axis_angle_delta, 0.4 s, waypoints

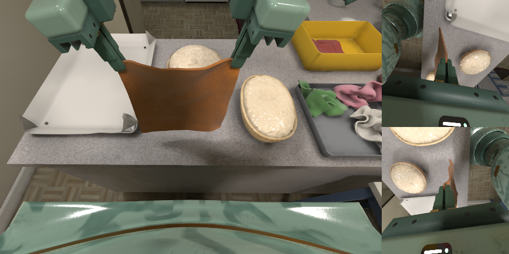R 376 -86 303, 11 14 -98, -99 -4 -11, 2. L 368 133 302, 11 -17 -98, 99 3 11, 3. Base. Head 0 60. Camera 119 0 498, 50 0 -87, 0 -100 0

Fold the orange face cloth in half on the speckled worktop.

right position: -2.8 0.0 -2.4; rotation: 0.00 1.00 0.00 4.7; gripper: 0.0
left position: -3.0 0.0 -2.4; rotation: -0.07 1.00 0.01 5.0; gripper: 0.0
base: 0.0 0.0 0.0
